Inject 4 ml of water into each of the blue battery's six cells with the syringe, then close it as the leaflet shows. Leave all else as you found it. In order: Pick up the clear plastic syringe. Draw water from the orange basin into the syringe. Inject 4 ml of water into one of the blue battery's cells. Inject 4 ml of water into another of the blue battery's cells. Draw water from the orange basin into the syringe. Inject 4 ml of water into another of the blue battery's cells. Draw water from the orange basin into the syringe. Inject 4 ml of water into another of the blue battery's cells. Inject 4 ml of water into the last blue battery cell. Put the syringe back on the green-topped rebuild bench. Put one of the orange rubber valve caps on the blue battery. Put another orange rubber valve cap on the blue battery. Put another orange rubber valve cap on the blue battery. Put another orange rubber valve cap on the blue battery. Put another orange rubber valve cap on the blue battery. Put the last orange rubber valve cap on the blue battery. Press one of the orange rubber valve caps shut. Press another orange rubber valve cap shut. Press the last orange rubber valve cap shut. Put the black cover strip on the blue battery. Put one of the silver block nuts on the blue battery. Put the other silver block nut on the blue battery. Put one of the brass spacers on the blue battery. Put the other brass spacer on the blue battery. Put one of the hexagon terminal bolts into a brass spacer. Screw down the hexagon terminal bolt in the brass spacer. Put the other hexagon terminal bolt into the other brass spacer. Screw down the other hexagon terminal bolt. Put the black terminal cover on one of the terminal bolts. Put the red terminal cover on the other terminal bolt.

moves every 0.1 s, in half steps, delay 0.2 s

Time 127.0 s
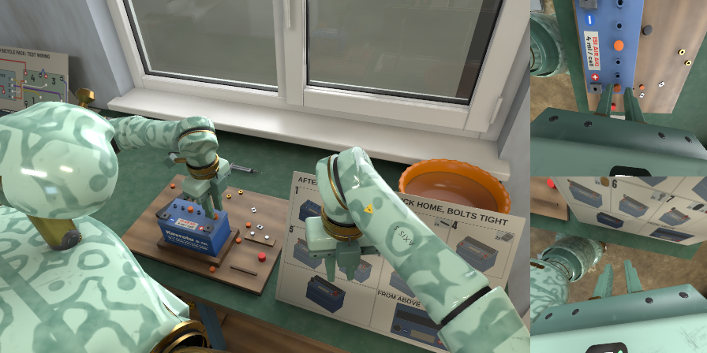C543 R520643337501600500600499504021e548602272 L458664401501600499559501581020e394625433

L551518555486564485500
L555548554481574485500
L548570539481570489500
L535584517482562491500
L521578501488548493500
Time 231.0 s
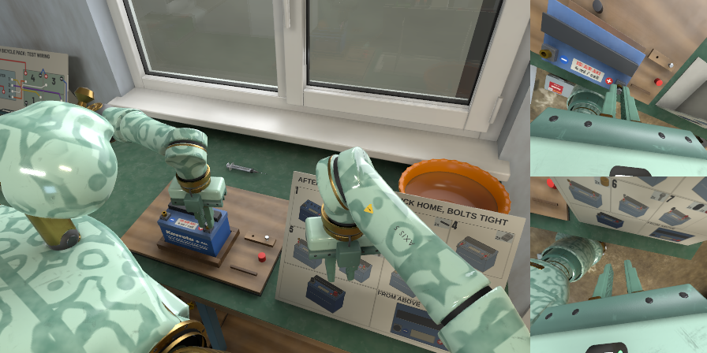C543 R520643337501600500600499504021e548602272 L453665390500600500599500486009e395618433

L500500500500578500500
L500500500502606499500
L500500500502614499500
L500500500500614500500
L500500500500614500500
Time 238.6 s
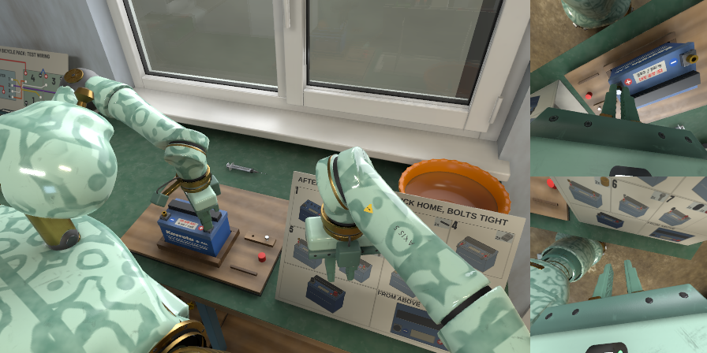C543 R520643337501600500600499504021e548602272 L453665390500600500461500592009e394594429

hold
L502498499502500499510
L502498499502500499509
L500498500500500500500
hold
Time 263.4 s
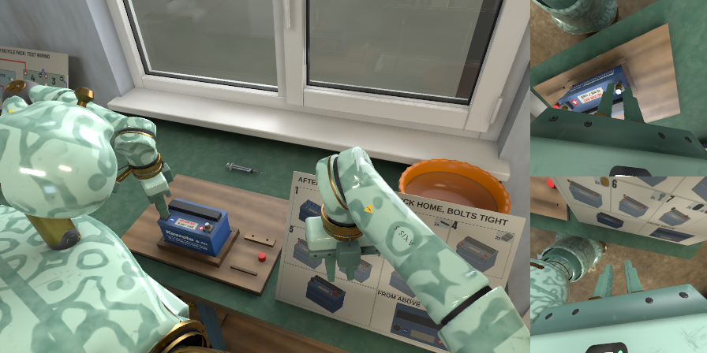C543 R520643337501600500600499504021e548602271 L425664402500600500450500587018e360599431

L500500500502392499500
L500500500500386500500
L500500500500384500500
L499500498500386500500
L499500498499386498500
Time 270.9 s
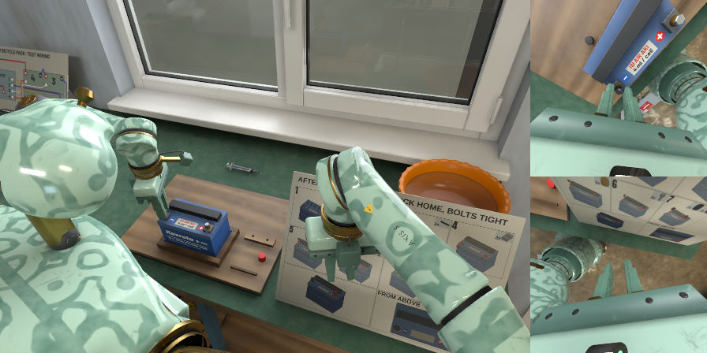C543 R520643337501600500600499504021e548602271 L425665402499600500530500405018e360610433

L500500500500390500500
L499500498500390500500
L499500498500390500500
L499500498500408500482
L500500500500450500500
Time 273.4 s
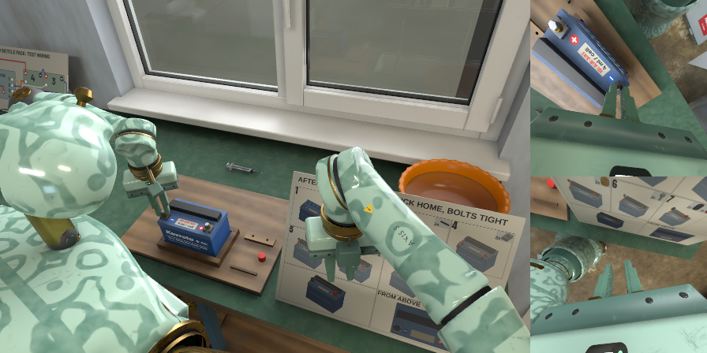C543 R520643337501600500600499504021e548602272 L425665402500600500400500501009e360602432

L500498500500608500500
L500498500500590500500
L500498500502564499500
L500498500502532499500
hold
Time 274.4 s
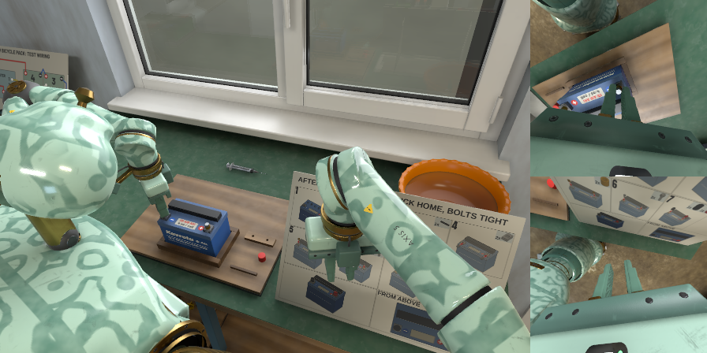C543 R520643337501600500600499504021e548602272 L425665402500600500450500587019e360599431

L499500498500418500500
L499500498500394500500
L500500500500390500500e501508502
L498500501500390500500
L497498499500390500500
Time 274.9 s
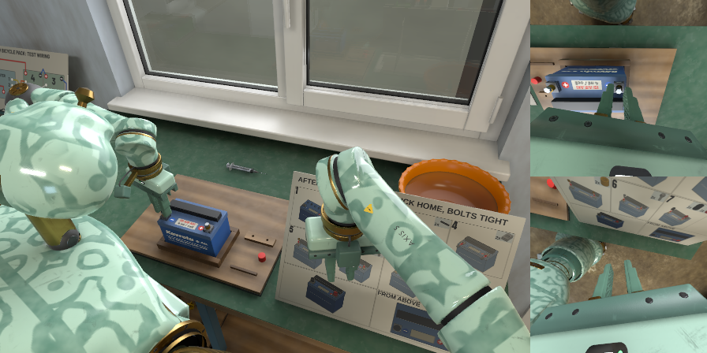C543 R520643337501600500600499504021e548602272 L426665402500600500409500541018e360601431

L499498498500390500500
L499500498500392500500
L500500500502392499500
L500500500502390499500
L499500498500390500500
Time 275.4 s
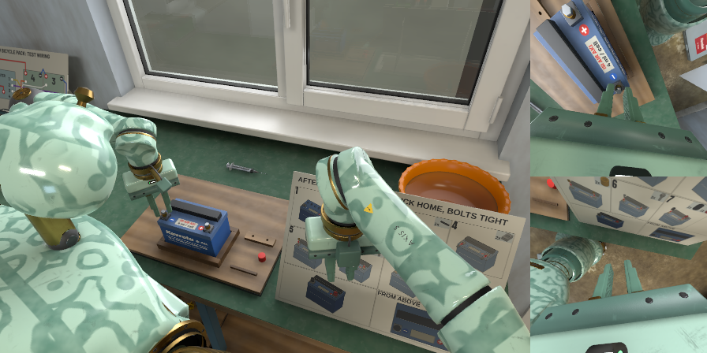C543 R520643337501600500600499504021e548602272 L425665402499600500419499442018e360606432

L499500498500390500500e501510502
L500498500500390500500
L499498498500390500500
L499500498502390499500
L500500500502390499500
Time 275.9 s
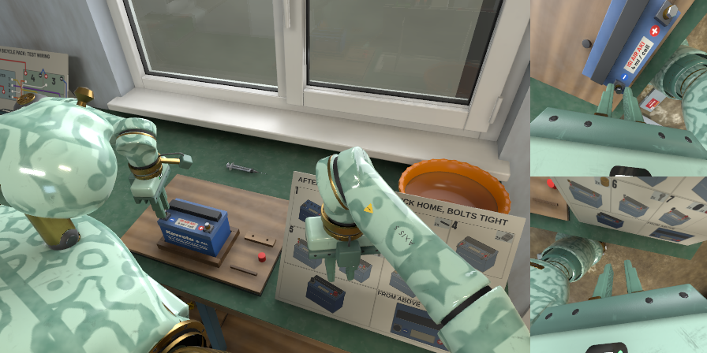C543 R520643337501600500600499504021e548602271 L426665402499600500510500400018e360609433

L500500500500390500500
L499500498500390500500
L499500498500392500500
L499498498500394500482e503512501
L498498501500428500500
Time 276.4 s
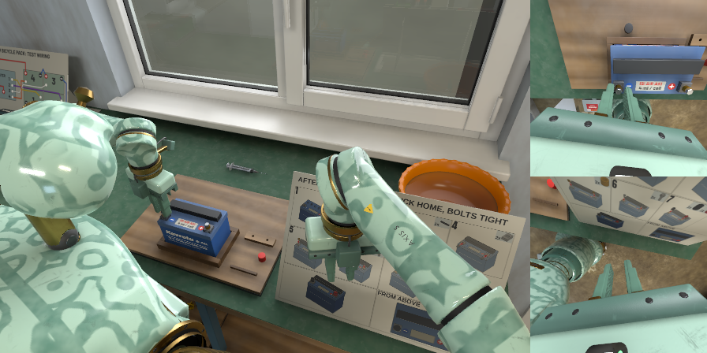C543 R520643337501600500600499504021e548602271 L425665402500600500591500459018e360615433

L500500500500472500500
hold
L500500500500504500500
L500500500500540500500
L500500500500586500500
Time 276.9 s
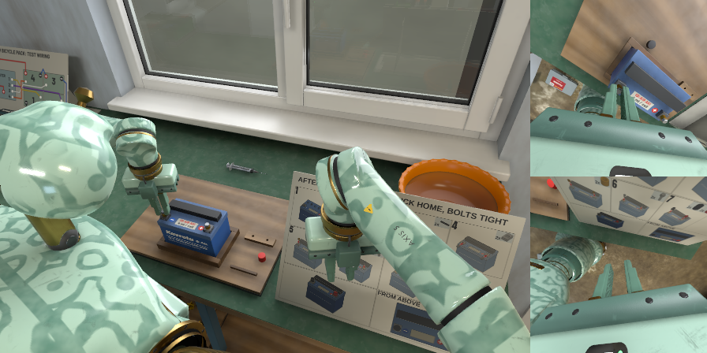C543 R520643337501600500600499504021e548602272 L425665402500600500600500500009e360616433

L500500500500608500500
L500500500500614500500
L500500500500614500500
L500498500500614500500
L500498500500614500500
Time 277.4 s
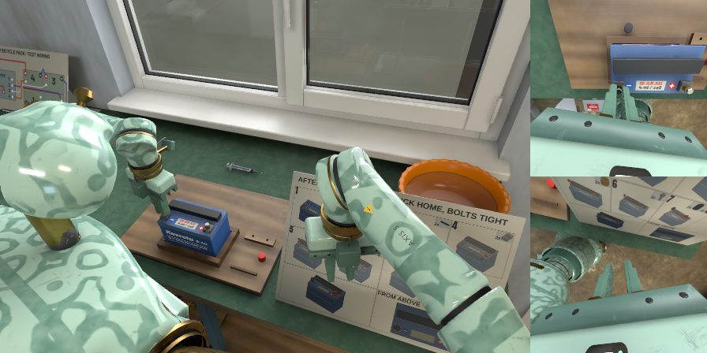C543 R520643337501600500600499504021e548602272 L425665402499600500565500424009e360612433

L500498500500614500500e495476498
L500498500500614500500
L500498500500616500500
L500498500500616500500
L500498500500614500500
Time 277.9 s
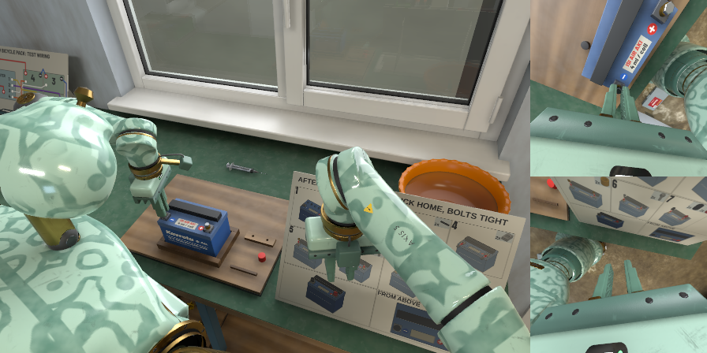C543 R520643337501600500600499504021e548602271 L425665402499600500463500407009e360606432

L500498500500614500500
L500498500500614500500
L500498500500614500500
L500498500500614500500
L500498500500614500500e500480496
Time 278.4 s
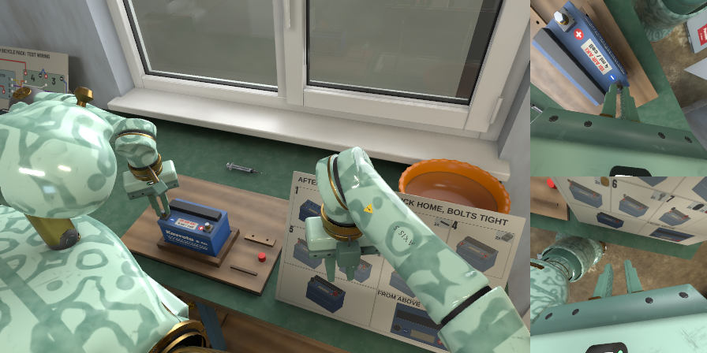C543 R520643337501600500600499504021e548602271 L425665402500600500400500501009e360603432

L500498500500614500500
L500498500500598500500
L500498500500578500500
L500498500501548502500
hold
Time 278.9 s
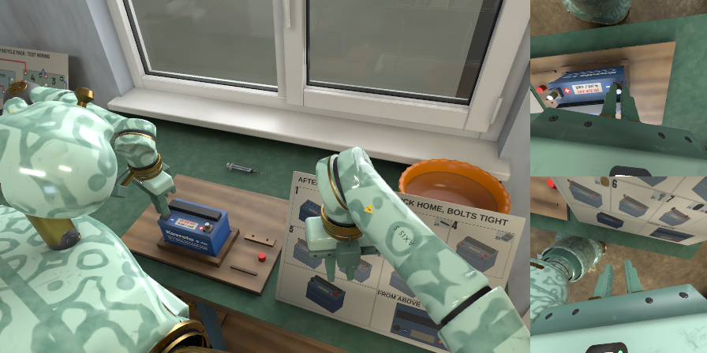C543 R520643337501600500600499504021e548602272 L425665402500600500438500578009e360599431

L500498500500502500500
hold
L500498500500500500510
L500498500500500500509
hold
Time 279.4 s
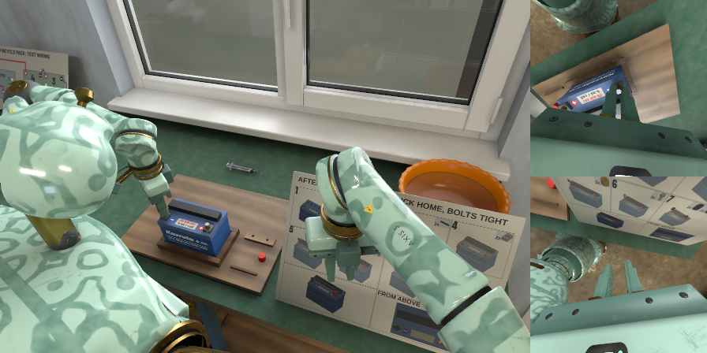C543 R520643337501600500600499504021e548602272 L425665402499600500450500586019e360599431

hold
L499500498500496500500
L499500498500462500500
L499498498502420499500
L499498498502396499500
L497500499499390498500
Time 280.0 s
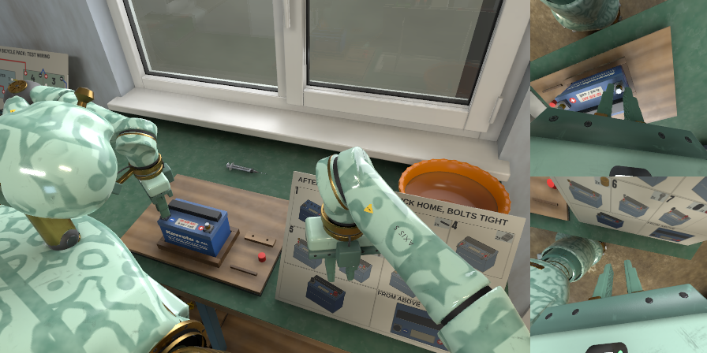C543 R520643337501600500600499504021e548602272 L426665402499600500433499574018e360600431

L498500501499390498500e496508500
L500500500500390500500
L501498497500390500500
L499500498500390500500
L500500500500390500500
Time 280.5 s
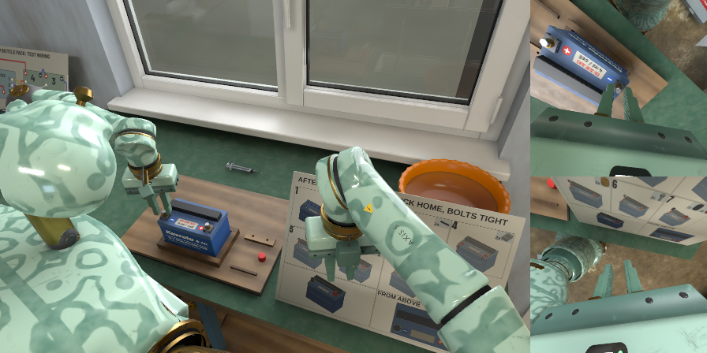C543 R520643337501600500600499504021e548601271 L425665402499600500405499470018e360603432

L500498500500390500500
L499498498502392499500
L499500498502390499500
L498500501500390500500
L500500500500390500500
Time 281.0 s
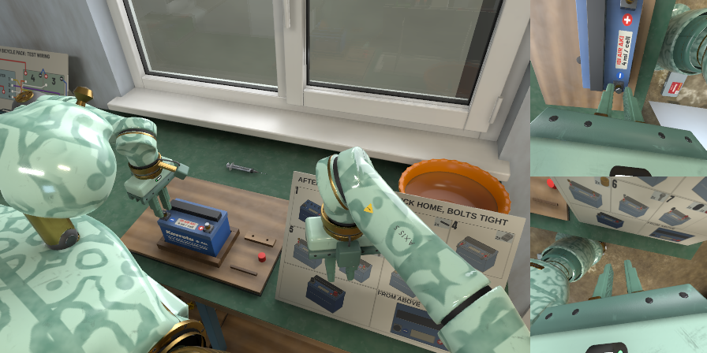C543 R520643337501600500600499504021e548601271 L426665402499600500468500405018e360608433

L499500498500390500500e501510502
L499500498502392499500
L500498500502390499500
L500498500500390500500
L499500498500390500500
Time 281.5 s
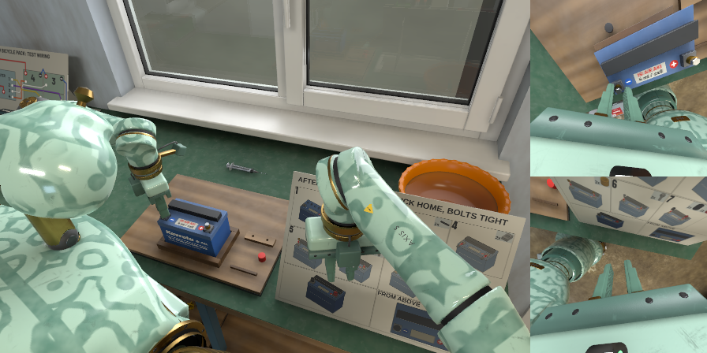C543 R520643337501600500600499504021e548602271 L425665402500600500566500425018e360612433

L499500498500394500482
L500500500500428500500
L498500501500472500500
hold
L500500500500504500500
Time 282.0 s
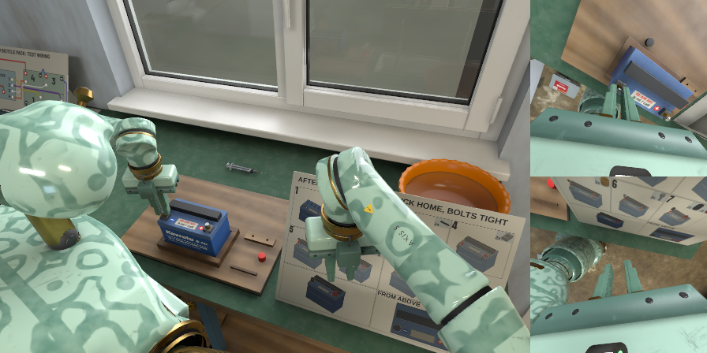C543 R520643337501600500600499504021e548602271 L425665402500600500600500500009e360616433

L500500500500540500500
L500500500500586500500
L500500500500608500500
L500500500500614500500
L500500500500614500500e499476498
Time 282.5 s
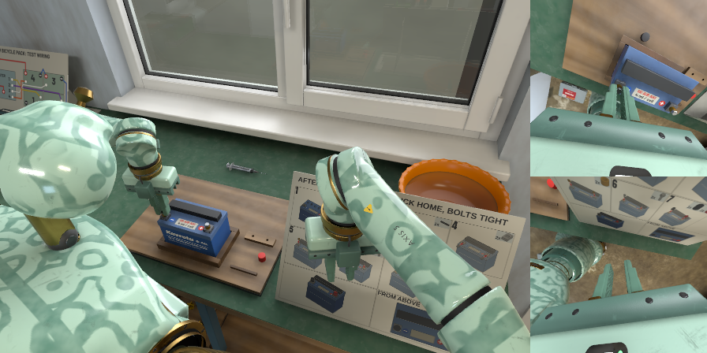C543 R520643337501600500600499504021e548602272 L425665402500600500591500459009e360614433

L500500500500614500500
L500500500500614500500
L500498500500614500500
L500498500500616500500
L500498500500614500500
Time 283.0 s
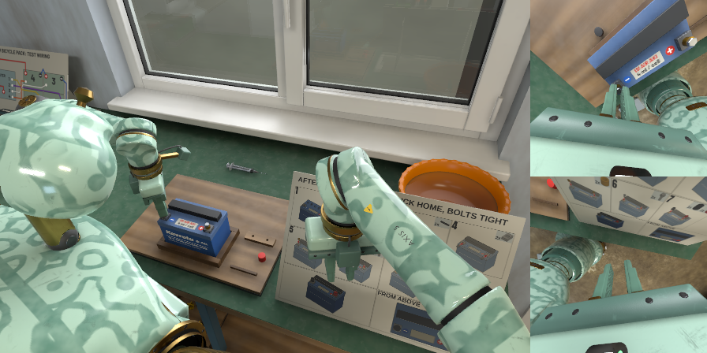C543 R520643337501600500600499504021e548602272 L425665402499600500506500400009e360608433

L500498500500614500500
L500498500500614500500
L500498500500614500500e500478496
L500498500500614500500
L500498500500614500500
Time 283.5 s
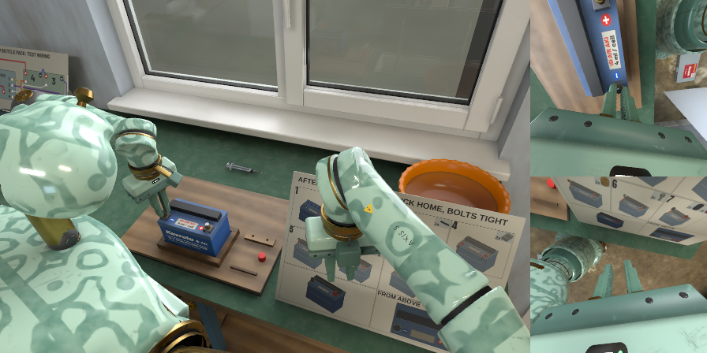C543 R520643337501600500600499504021e548602271 L425665402499600500414500449009e360604432

L500498500500616500500
L500498500500614500500
L500498500500612500500
L500498500500598500500
L500498500500580500500
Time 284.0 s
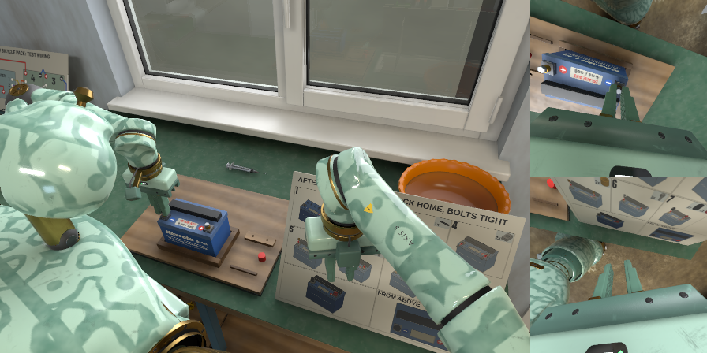C543 R520643337501600500600499504021e548602271 L425665402500600500415500552009e360600431

L500498500500548500500
hold
L500498500500502500500
hold
L500498500500500500510
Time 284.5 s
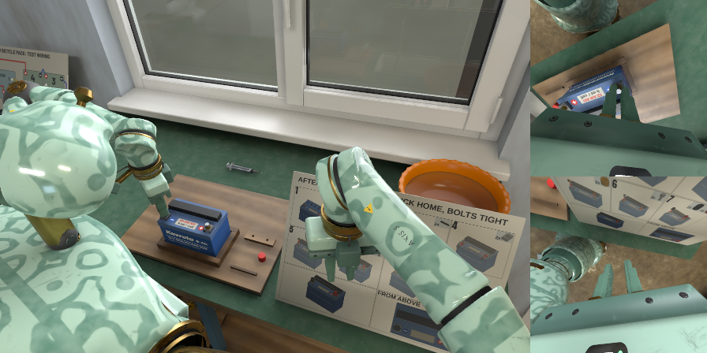C543 R520643337501600500600499504021e548602271 L425665402500600500450500586009e360599431

L500498500500500500509
hold
hold
L499500498500498500500
L499500498500462500500
L499498498500418500500e498500501
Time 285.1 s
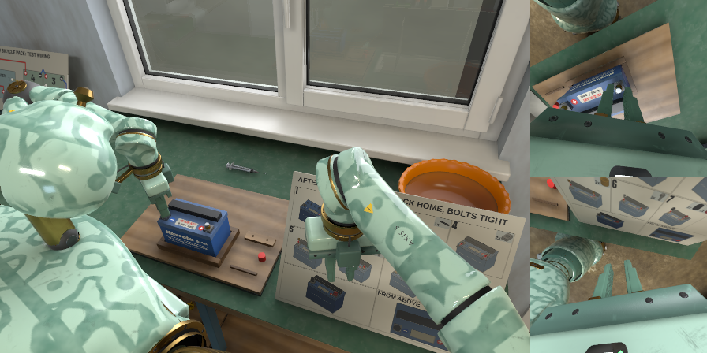C543 R520643337501600500600499504021e548602271 L426665402500600500449500586018e360599431

L497498499500396500500
L497500499500392500500
L499500498500390500500
L500498500500390500500
L500500500502390499500
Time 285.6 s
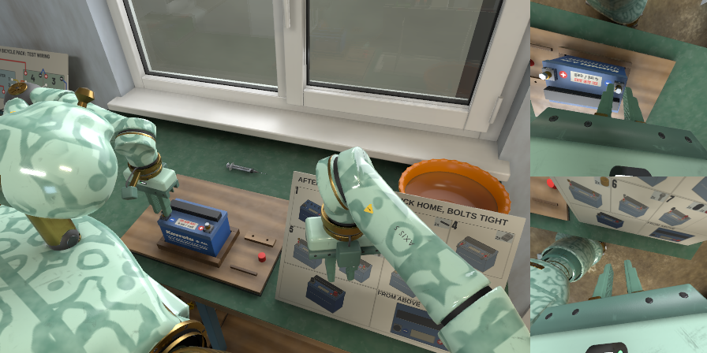C543 R520643337501600500600499504021e548602272 L425665402500600500402500522018e360602431

L499500498500390500500
L500498500500390500500
L500500500500390500500
L499500498500390500500
L499498498502390499500
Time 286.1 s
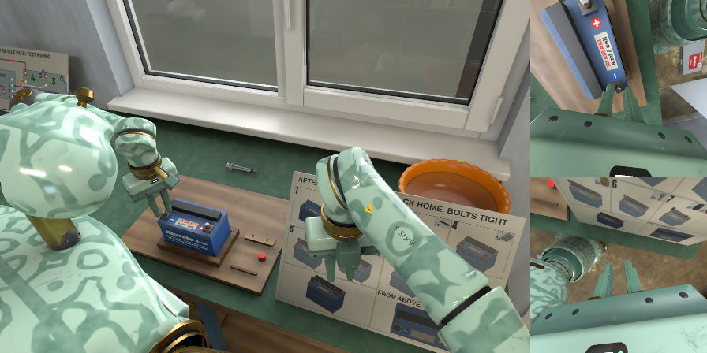C543 R520643337501600500600499504021e548602272 L425665402499600500433500426018e360606432

L499500498502390499500e503510501
L500500500500392500500
L500498500500392500500
L499500498500390500500
L499500498500390500500
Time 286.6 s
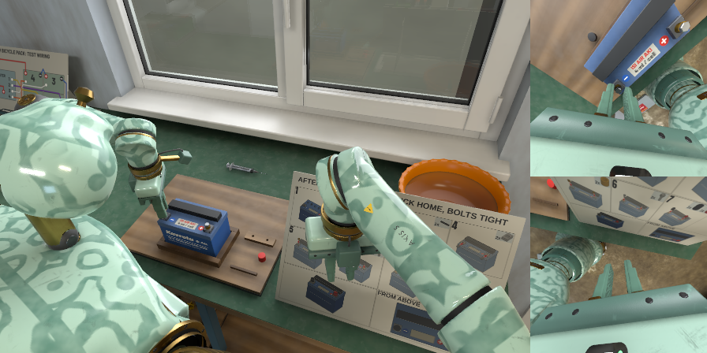C543 R520643337501600500600499504021e548602271 L425665402499600500530500405018e360610433

L500500500502390499500
L498500501502390499500
L499500498500394500482e501512502
L499498498500428500500
L500498500500472500500
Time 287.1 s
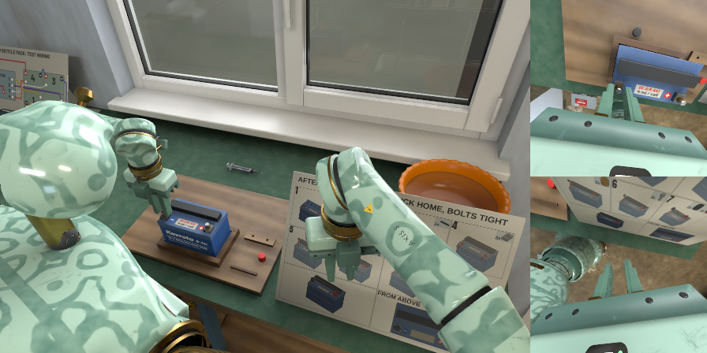C543 R520643337501600500600499504021e548602272 L425665402500600500599500488010e360615433

hold
L500498500500504500500
L500498500500540500500
L500498500500584500500
L500498500500608500500
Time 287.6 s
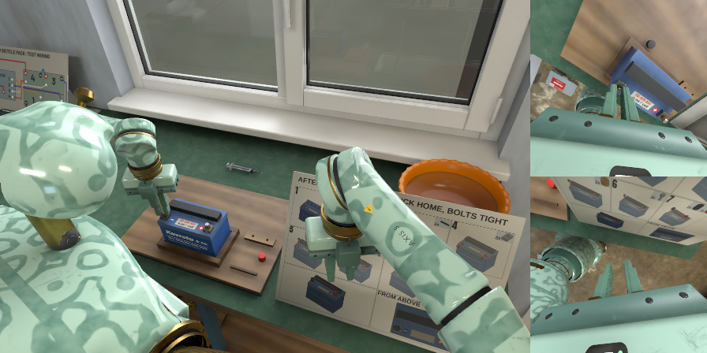C543 R520643337501600500600499504021e548602272 L425665402500600500600500495009e360615433

L500498500500614500500
L500498500500614500500
L500498500500614500500
L500498500500614500500
L500498500500616500500e496474497
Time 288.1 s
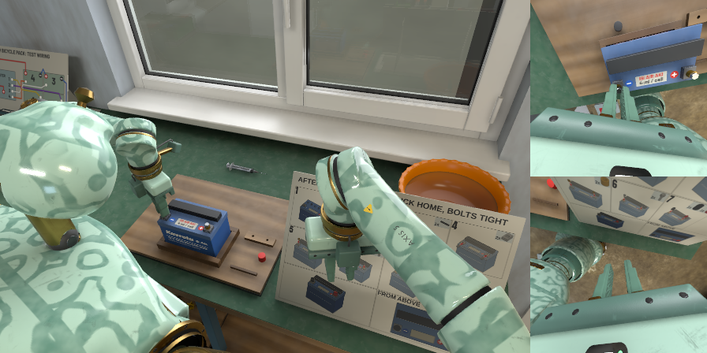C543 R520643337501600500600499504021e548602272 L425665402499600500548500412009e360610433

L500498500500616500500
L500498500500614500500
L500498500500614500500
L499498498500614500500
L499498498500614500500
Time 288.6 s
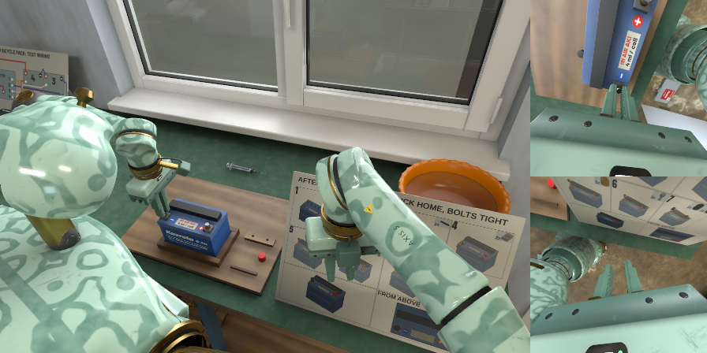C543 R520643337501600500600499504021e548602272 L425665402499600500444500417009e360605432

L499498498500612500500
L499498498500594500500
L499498498500570500500
L499498498500558500500
L499498498500556500500
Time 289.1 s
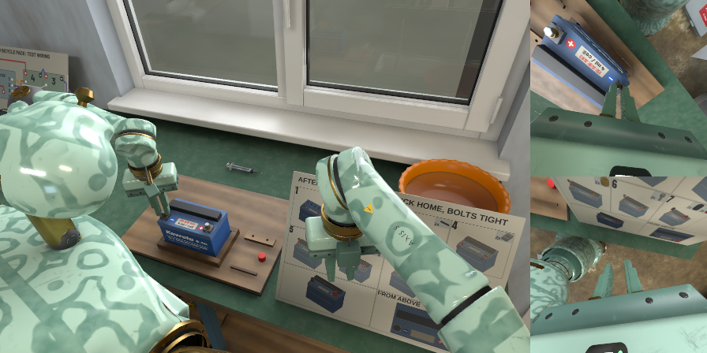C543 R520643337501600500600499504021e548602272 L425665402500600500400500506009e360602432

L499498498500554500500
L499498498500554500500
L499498498500500500500
hold
hold
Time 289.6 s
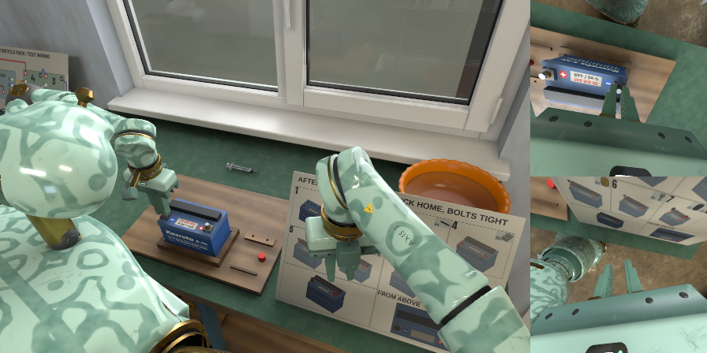C543 R520643337501600500600499504021e548602272 L425665402500600500411500546009e360601431

hold
hold
L500498500500502500500
L500498500500516500500
L500498500500530500500
L500498500500538500500
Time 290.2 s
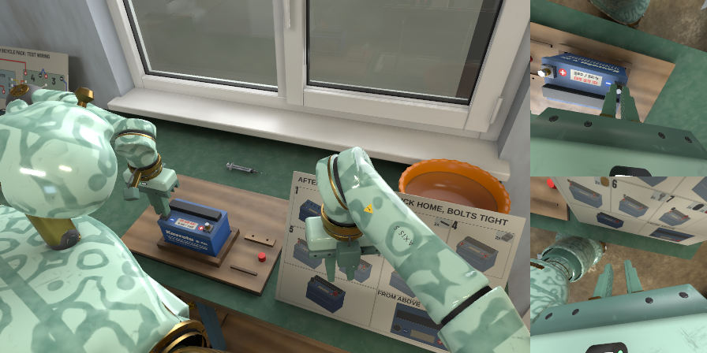C543 R520643337501600500600499504021e548602272 L425665402500600500409500541009e360602431

L499498498500536500500
L499498498502524499500
hold
L499498498500502500500
hold
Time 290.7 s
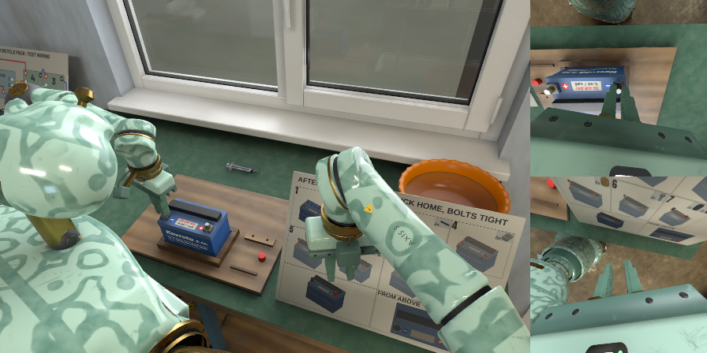C543 R520643337501600500600499504021e548602272 L425665402500600501421500562009e360601431

L499498498500502500500
L499498498500516500500
L499498498500528500500
L500498500500522500500
hold
hold
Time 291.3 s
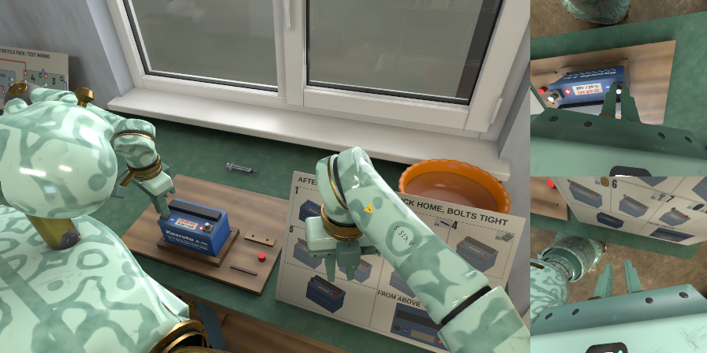C543 R520643337501600500600499504021e548602272 L425665402500600500430500572010e360601431

hold
L500498500500500500500
L500498500500500500510
L500498500500500500508
hold
L499500498
L499496498
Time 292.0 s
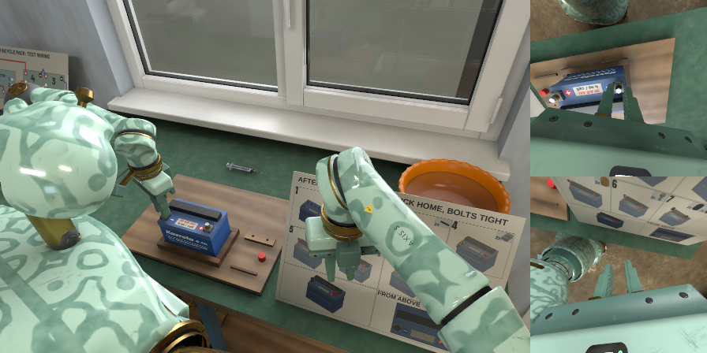C543 R520643337501600500600499504021e548602272 L425665402500600500431500572018e360600431

L499490498
L502478504498498501500
L507464510497494504500
L518462527495492507503
L533468551491488509500
L546488567489486510503
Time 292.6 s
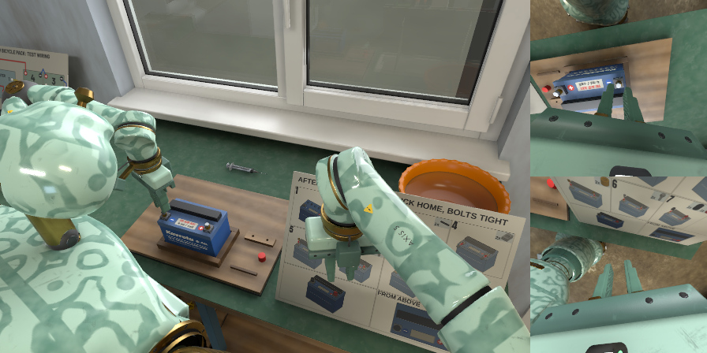C543 R520643337501600500600499504021e548602272 L427659404498600499429500570018e361597431

L552514575489486510500
L548544568490486507500
L539574552492488506500
L524592535494490505500
L510596517495492504500
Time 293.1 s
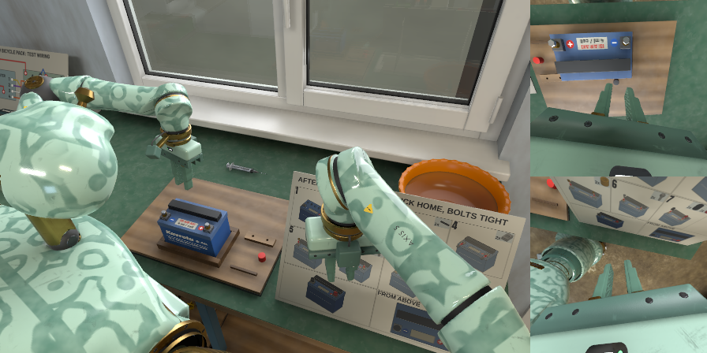C543 R520643337501600500600499504021e548602272 L439663422491599487420500561023e374601433

L502582504496494502500
L498558496498496501500
L497532495
L498512496
hold
